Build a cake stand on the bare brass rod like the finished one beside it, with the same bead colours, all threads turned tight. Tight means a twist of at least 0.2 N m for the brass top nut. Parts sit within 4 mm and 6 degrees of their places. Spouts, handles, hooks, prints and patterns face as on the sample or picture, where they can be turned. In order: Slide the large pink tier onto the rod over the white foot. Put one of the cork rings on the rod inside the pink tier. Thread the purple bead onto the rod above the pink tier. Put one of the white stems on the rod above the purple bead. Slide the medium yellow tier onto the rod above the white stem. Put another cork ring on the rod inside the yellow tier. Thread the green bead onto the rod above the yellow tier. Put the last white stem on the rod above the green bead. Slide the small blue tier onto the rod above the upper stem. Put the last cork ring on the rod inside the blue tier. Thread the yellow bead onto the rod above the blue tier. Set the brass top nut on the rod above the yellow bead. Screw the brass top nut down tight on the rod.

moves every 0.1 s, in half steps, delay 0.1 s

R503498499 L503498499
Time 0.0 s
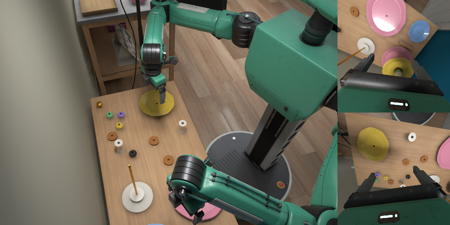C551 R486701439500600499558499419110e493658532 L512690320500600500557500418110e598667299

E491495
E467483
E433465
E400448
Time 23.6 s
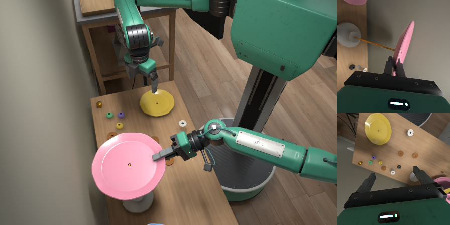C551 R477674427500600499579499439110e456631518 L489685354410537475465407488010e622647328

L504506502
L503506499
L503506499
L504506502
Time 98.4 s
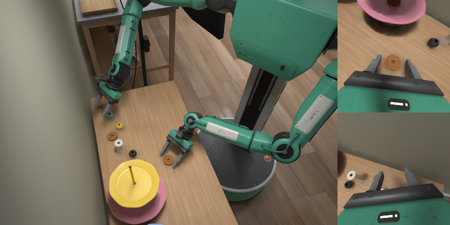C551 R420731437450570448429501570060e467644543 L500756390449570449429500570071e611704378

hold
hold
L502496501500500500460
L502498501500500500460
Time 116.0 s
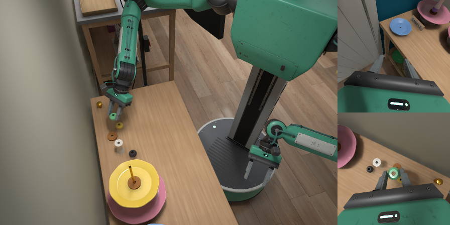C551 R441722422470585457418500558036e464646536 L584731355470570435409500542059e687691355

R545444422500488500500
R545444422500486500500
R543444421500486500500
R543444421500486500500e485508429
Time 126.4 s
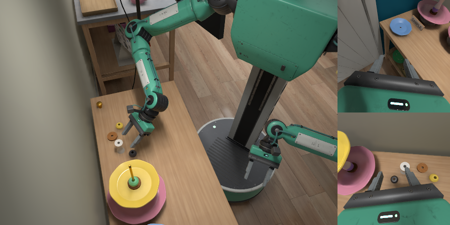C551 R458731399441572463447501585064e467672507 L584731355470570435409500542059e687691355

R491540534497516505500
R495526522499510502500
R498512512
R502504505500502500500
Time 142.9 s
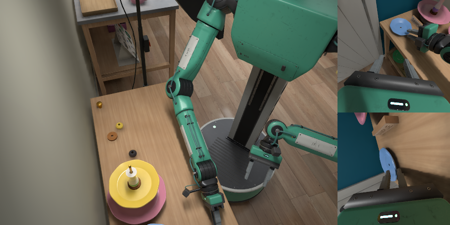C551 R549752316522552417486586550020e513702450 L584731355470570435409500542059e687691355

R499498502
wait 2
R501500503
R501502503
R499506502
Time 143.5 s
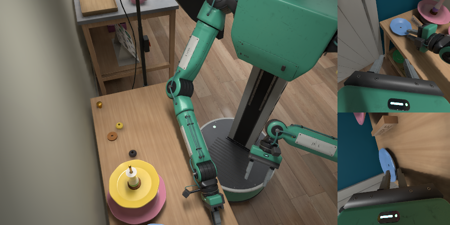C551 R550752316522552417486586550020e514702449 L584731355470570435409500542059e687691355

R499508502
R501508503
R501498503
hold
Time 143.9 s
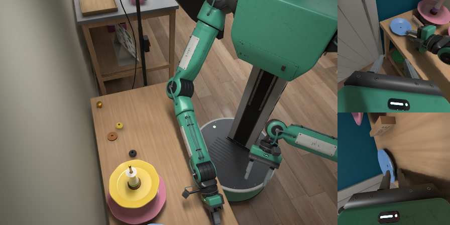C551 R549754316522551417487586549020e514702449 L584731355470570435409500542059e687691355

hold
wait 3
R500498500
R501498494
R504498488
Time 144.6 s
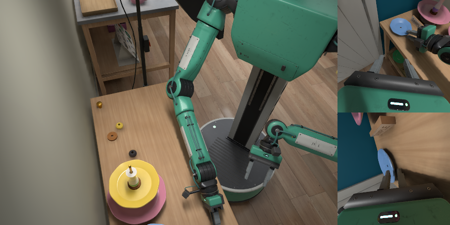C551 R549754315522552417486586550020e514701448 L584731355470570435409500542059e687691355

R503498490
R502498496500500500480
R500498500
hold
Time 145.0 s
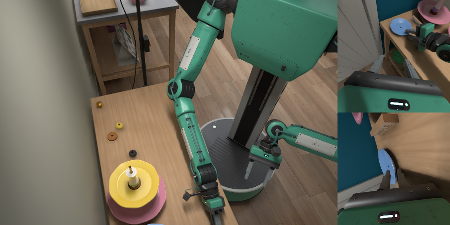C551 R550754314522552417486586550009e514701446 L584731355470570435409500542059e687691355

hold
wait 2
R501492503
R501486503
R501476503
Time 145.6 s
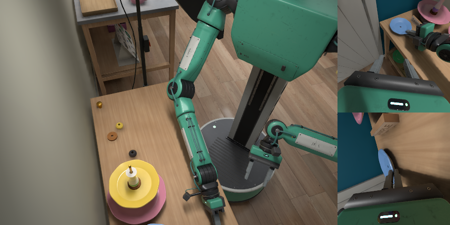C551 R550753314522552418486585550005e514701446 L584731355470570435409500542059e687691355

R499466502
R496454507498502499500
R492444512
R482436518498504499500
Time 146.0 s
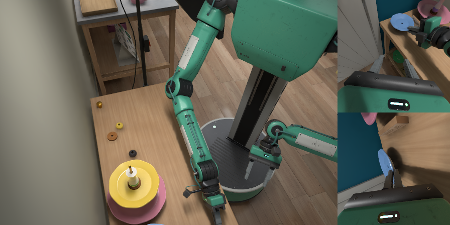C551 R549744315521552417487586550005e511701449 L584731355470570435409500542059e687691355

R472432524500508500500
R462430534500510500500
R452428540498512499500e475508543
R443428545498514499500
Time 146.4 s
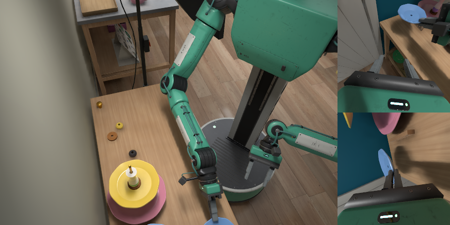C551 R542731320516552416490585551005e507701455 L584731355470570435409500542059e687691355

R438428549498516499500
R438426551498518499500
R438426551500518500500
R439426552500516500500
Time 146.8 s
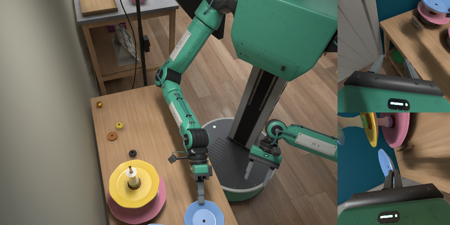C551 R528715331506552415497586552005e501702465 L584731355470570435409500542059e687691355

R441424553497516501500
R441422553496516500500e475494535
R443422554498516499500
R446422553498518499500
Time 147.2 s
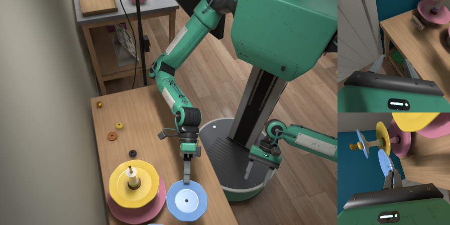C551 R513696344494551414504586551005e492700475 L584731355470570435409500542059e687691355

R444420552497518501500
R445426550497516501500
R445432546497514501500
R448444539497514501500
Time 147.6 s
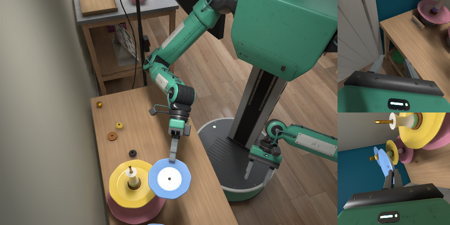C551 R502682354484550415509587549005e487696480 L584731355470570435409500542059e687691355

R454456532497512501500
R460470524
R467480517500504500500e491492513
R479490510e499498506
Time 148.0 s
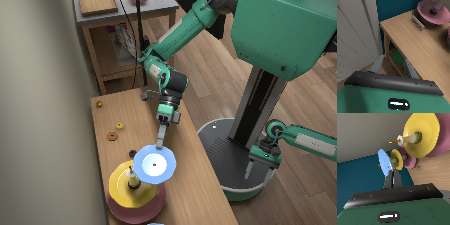C551 R492674360478549416512587548005e482692485 L584731355470570435409500542059e687691355

R487498504e498500504
Re498500504
R499498502497500501500
hold
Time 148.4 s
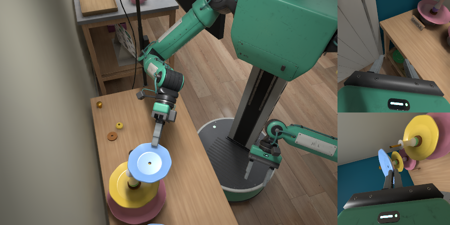C551 R490674361478549416513587547005e481692485 L584731355470570435409500542059e687691355

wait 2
R502498501
hold
R504498500
hold
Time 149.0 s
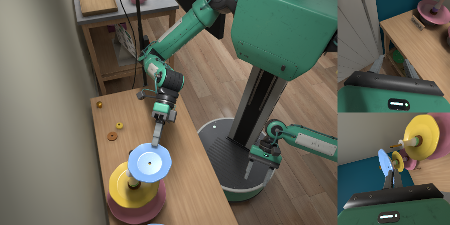C551 R490674361478549415513587547005e482692486 L584731355470570435409500542059e687691355

hold
hold
R494498503
R485498503
R473500504
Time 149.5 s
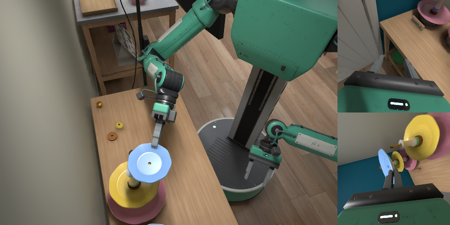C551 R489674361478549416513587547005e482692486 L584731355470570435409500542059e687691355

R461500505
R452500506
R449502507
R458504507
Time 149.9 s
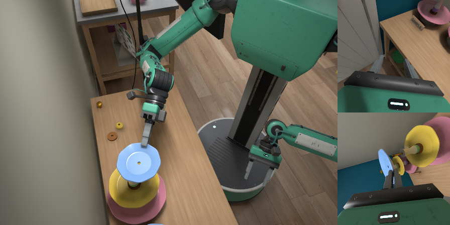C551 R479675361478549415512587547005e478688490 L584731355470570435409500542059e687691355

R468506506
R485506503
R495506502
R499504502
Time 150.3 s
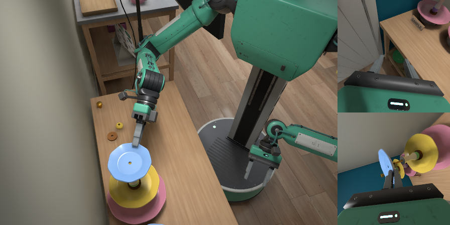C551 R474677362478548415512587547005e477688493 L584731355470570435409500542059e687691355

R501502503
hold
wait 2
R502500501
hold
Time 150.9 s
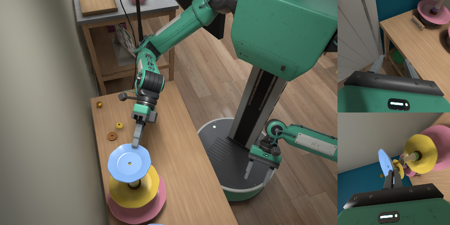C551 R474677362478548415512587547005e477688493 L584731355470570435409500542059e687691355

R500504500
R500506500
R500508500
R501508503
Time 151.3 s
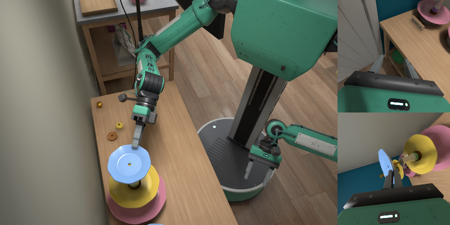C551 R474679362478548415512587547005e477688493 L584731355470570435409500542059e687691355

R501508503
R502498501
hold
hold
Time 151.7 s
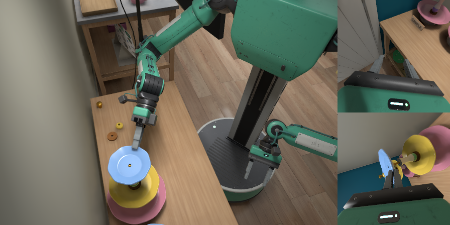C551 R473680362477549416512587547005e478688493 L584731355470570435409500542059e687691355

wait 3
R502498501500500500500
hold
R503500504
hold
R502500505
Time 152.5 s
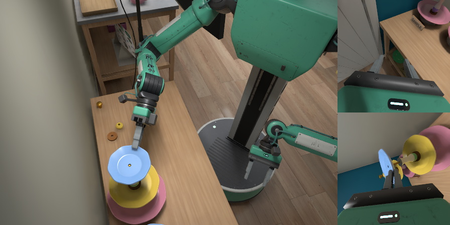C551 R474680362477549416513587547005e478688494 L584731355470570435409500542059e687691355

R501498507
hold
hold
hold
R500498504
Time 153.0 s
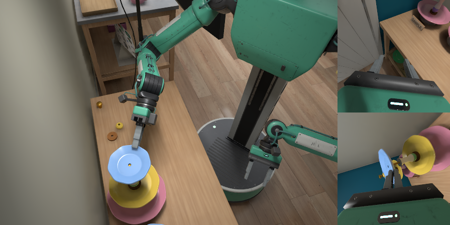C551 R473680362478549416512587547005e478688494 L584731355470570435409500542059e687691355

R501500503
R503504504
R503508504
R501508503
R501508503
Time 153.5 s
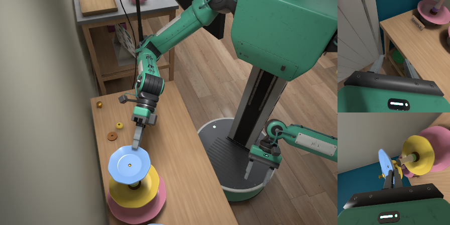C551 R473681362477548416512587547005e478689495 L584731355470570435409500542059e687691355

R501506503
R503508504
R501494503500500500500
hold
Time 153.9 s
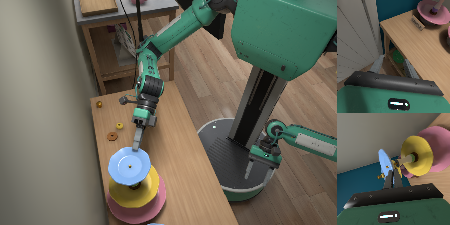C551 R473684362477549416513587547005e478689495 L584731355470570435409500542059e687691355

hold
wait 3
R503498504
R503500504
R502504501
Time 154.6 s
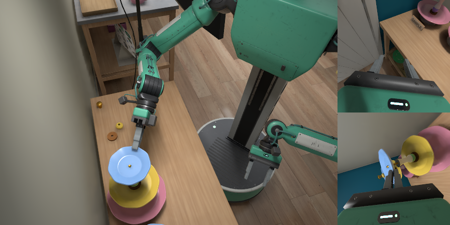C551 R473682362478548415512588547005e478689495 L584731355470570435409500542059e687691355

R502506501
R502506501
R502504501500500500500
R501502503
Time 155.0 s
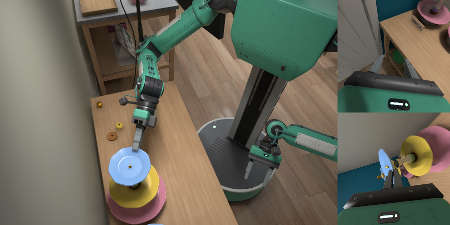C551 R473684362478549416513587547005e479690495 L584731355470570435409500542059e687691355

hold
hold
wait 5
R503502504
R503508504
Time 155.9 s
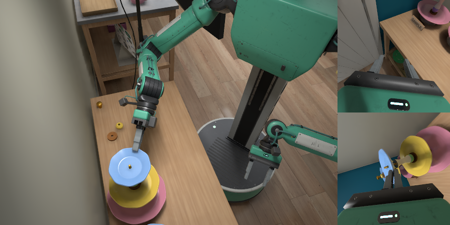C551 R473685362478549416513587547005e479690496 L584731355470570435409500542059e687691355

R501518503
R501524503
R503526504
R503522504
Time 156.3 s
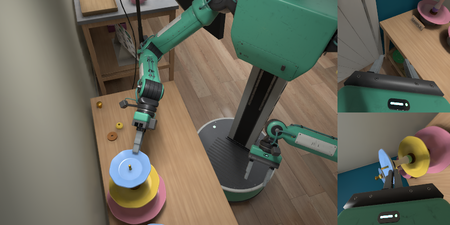C551 R473688362478549415513587547005e480691497 L584731355470570435409500542059e687691355

R503514504
R501504503
R501502503
R501502503
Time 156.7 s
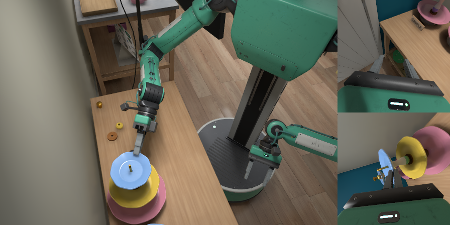C551 R473692362477548415512588546005e481692498 L584731355470570435409500542059e687691355

hold
hold
R501502503503500499512
hold
hold
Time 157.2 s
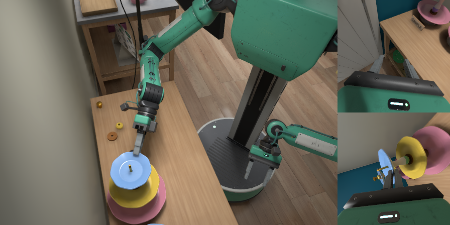C551 R473692362478548415513588547016e481692498 L584731355470570435409500542059e687691355

hold
R503496504
R504492509
R505488516
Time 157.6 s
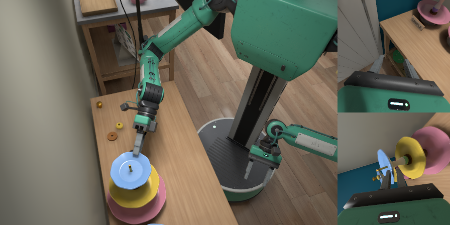C551 R474692363478549416513587547017e481692498 L584731355470570435409500542059e687691355

R506486523
R503488533503500504500
R498496544509502509500
R487510552514502516540
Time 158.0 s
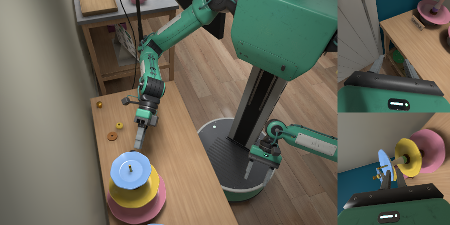C551 R474690370476551417510586550017e479690504 L584731355470570435409500542059e687691355

R474530559522500523540
R462550564529498526540
R452564567536498530531e486474536
R446574569542496531500
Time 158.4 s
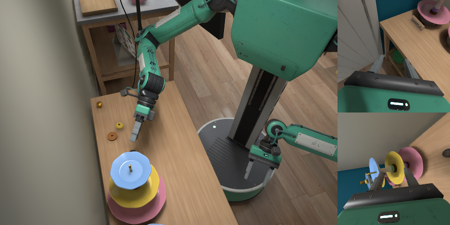C551 R466700383465561429494574567071e475684513 L584731355470570435409500542059e687691355

R444576568544494527500
R444576568544492523500
R446576569544490519500
R447576572545488514500
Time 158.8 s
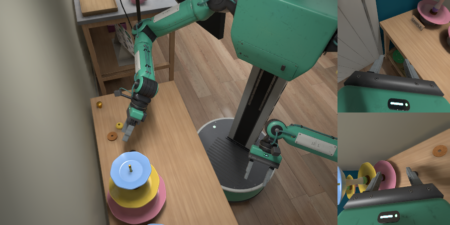C551 R455716396457573447479549584071e473679517 L584731355470570435409500542059e687691355

R448576570545488510500
R451574569542486506500
R453572568540484501500
R458564559535484498500
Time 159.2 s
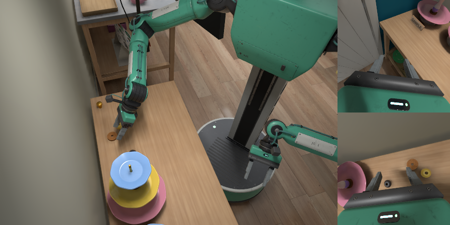C551 R444733411456584468467518593071e470673520 L584731355470570435409500542059e687691355

R466552548529488497500
R476538537520490497500
R485524524513494497500
R493510514505496498500
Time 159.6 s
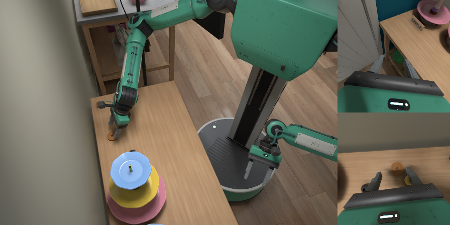C551 R437744420461590481459501591071e469671520 L584731355470570435409500542059e687691355

R499502506503498499500
hold
hold
hold
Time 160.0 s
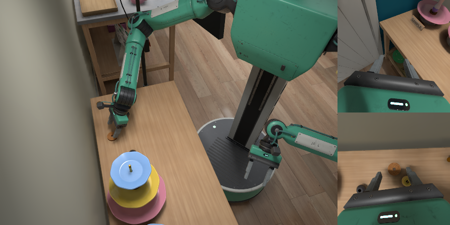C551 R436745421462591482457500591071e469671520 L584731355470570435409500542059e687691355

hold
hold
R501498498
hold
R503498499
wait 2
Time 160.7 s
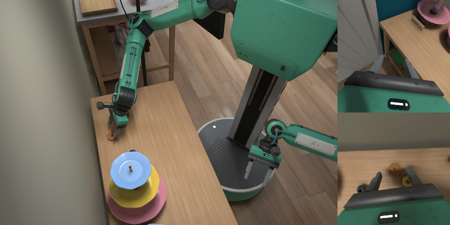C551 R436745421462591482458500591071e469671520 L584731355470570435409500542059e687691355

R500502500
R497510501
R494520499
R492526498
R493530496
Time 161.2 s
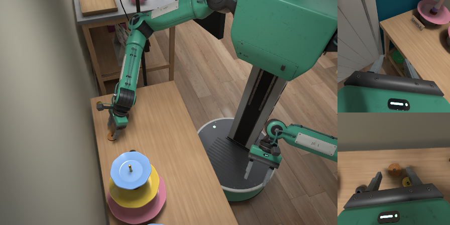C551 R435749420462591482458500591071e469673519 L584731355470570435409500542059e687691355

R495530497
R496524498
R498516499
R500510500
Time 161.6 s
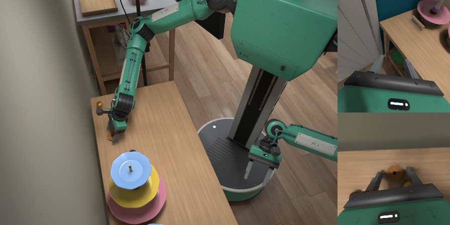C551 R433755420462591482458500591071e470675516 L584731355470570435409500542059e687691355

R502504501
R502500501
hold
R502498501500500500460
